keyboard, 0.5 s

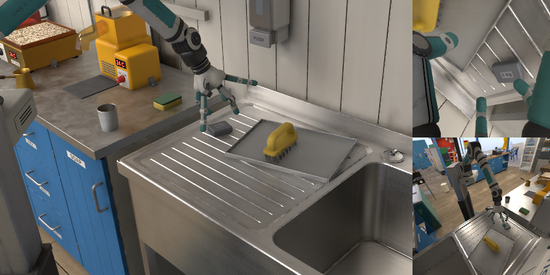R 6 704 1432, 40 91 7, -54 17 83, 102, tips 0 -59 147, 113 -37 129, 35 48 146, -34 47 147, -113 -37 129. Camera 836, -4 49 87, 100 7 0

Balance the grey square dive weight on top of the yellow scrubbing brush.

> a39 f39 w61 i6 e8 j6
